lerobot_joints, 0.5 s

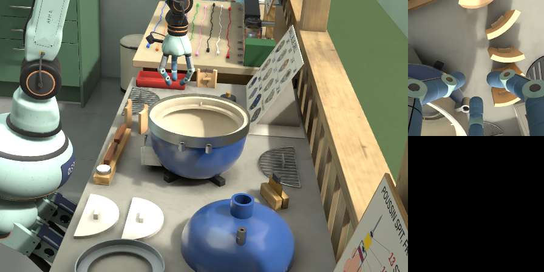R joints -15 -4 113 -3 61 -24, 353 93 203, -1 0 -100, 76 65 0, 30, tips 0 -23 146, 20 12 147, -19 11 146. Torso joints 160. Base. Camera 482 -1634 901, -1 89 -46, 100 5 6
{"j1.pos": -15.2, "j2.pos": -3.7, "j3.pos": 112.6, "j4.pos": -3.1, "j5.pos": 60.6, "j6.pos": -24.1, "grip.pos": 21, "thumb_x.pos": 0.0, "thumb_y.pos": -23.1, "thumb_z.pos": 146.3, "index_x.pos": 20.4, "index_y.pos": 11.6, "index_z.pos": 146.6, "middle_x.pos": -19.4, "middle_y.pos": 11.5, "middle_z.pos": 146.0, "t1.pos": 159.8, "forward.pos": 0.0, "left.pos": 0.0, "turn_left.pos": 0.0}

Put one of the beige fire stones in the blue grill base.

{"j1.pos": -25.4, "j2.pos": 2.4, "j3.pos": 121.4, "j4.pos": -5.8, "j5.pos": 46.0, "j6.pos": 5.2, "grip.pos": 21, "thumb_x.pos": 0.0, "thumb_y.pos": -23.4, "thumb_z.pos": 145.9, "index_x.pos": 20.3, "index_y.pos": 11.5, "index_z.pos": 146.3, "middle_x.pos": -20.1, "middle_y.pos": 11.5, "middle_z.pos": 145.8, "t1.pos": 159.8, "forward.pos": 0.1, "left.pos": 0.0, "turn_left.pos": 0.0}
